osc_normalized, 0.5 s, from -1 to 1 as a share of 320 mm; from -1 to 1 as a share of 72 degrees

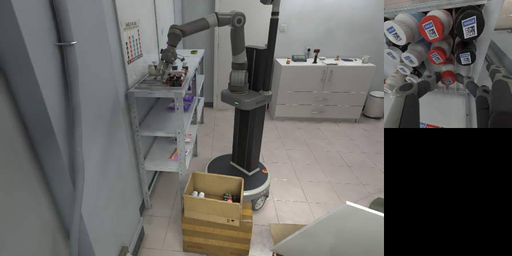R 523 -252 1190, 12 -37 -92, 78 60 -15, 29, tips 0 -27 176, 30 96 176, 0 25 178, -30 95 176. Base. Camera 1325 1140 1577, -53 -72 -46, -80 60 -3

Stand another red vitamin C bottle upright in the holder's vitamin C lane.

[-0.043, -0.033, -0.038, 0.092, -0.089, 0.002, 0.81, 0.000, 0.000, 0.000, 0.000, 0.000, 0.000, 0.000, 0.000, 0.000, 0.000, 0.000, 0.000, 0.000, 0.000, 0.000]
